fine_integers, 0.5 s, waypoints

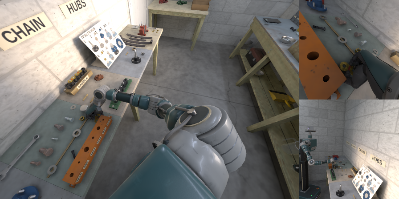R 540 28 -3, -19 11 -98, 50 86 0, 10, tips 17 28 106, 18 63 108, 7 43 68, -10 40 60, -21 39 55. Base. Camera 105 -51 637, 40 -37 -84, -68 -73 0
54041,2809,-259,-7611,-28245,-821,989,1746,2834,10645,1781,6321,10779,655,4325,6821,-972,4010,6005,-2121,3914,5452,0,0,0

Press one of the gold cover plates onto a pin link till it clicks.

54201,2320,4211,-7810,-28234,-834,615,1724,3002,10448,1873,5901,10564,655,4375,6520,-1017,4168,5795,-2124,4062,5289,7,14,-3
